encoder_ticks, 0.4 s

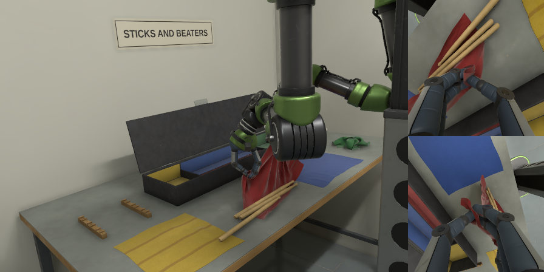R joints -14 -20 134 -21 -80 -149, 378 -188 1006, 0 0 -100, -94 34 0, 0, tips 0 -7 145, 12 3 147, -12 2 146. L joints -42 -7 106 -40 -95 -98, 378 46 908, 0 0 -100, 71 71 0, 0, tips 0 -7 139, 12 -15 144, -12 -15 145. Torso joints 750. Base. Camera -289 822 1295, 72 -65 -24, -68 -73 -8
1892,1822,3569,1810,1143,353,0,0,-7,145,12,3,147,-12,2,146,1568,1964,3258,1592,967,935,0,0,-7,139,12,-15,144,-12,-15,145,750,0,0,2048

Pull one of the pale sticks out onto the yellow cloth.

1853,1791,3590,1791,1142,384,0,0,22,127,12,-22,133,-12,-20,133,1583,1949,3271,1596,987,915,0,0,-21,128,12,0,138,-12,4,137,750,0,0,2048
